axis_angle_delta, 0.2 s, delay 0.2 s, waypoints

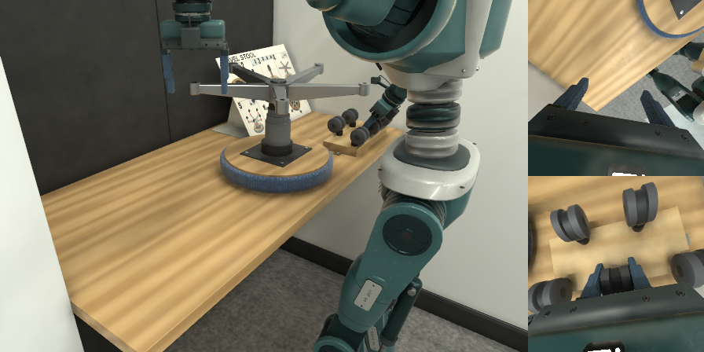R 231 -461 58, 54 -5 -84, -9 -100 0, 42. L 391 220 317, 0 0 -100, -87 -49 0, 93. Base. Camera -108 818 507, 45 -77 -45, -86 -50 1

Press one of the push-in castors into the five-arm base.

right position: 0.0 0.0 0.6; gripper: 2.5
left position: 0.0 0.0 0.0; rotation: -0.09 -0.15 -0.98 0.6
base: 0.0 0.0 0.0
